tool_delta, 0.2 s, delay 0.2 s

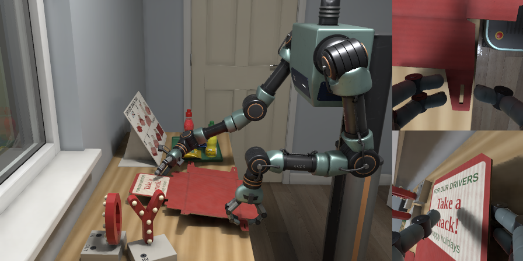R -156 676 1404, -56 39 -73, -23 78 59, 44, tips 0 -31 145, 12 30 147, -12 30 147. L 160 699 1097, -13 99 6, 99 14 -3, 31, tips 0 27 130, 12 -23 131, -12 -20 132. Base. Camera 1485, 0 32 95, 100 -1 0

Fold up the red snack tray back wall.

R500500500500500500499t500500500i500500500m500500500 L526486466497510500513t500505500i500494499m500490499
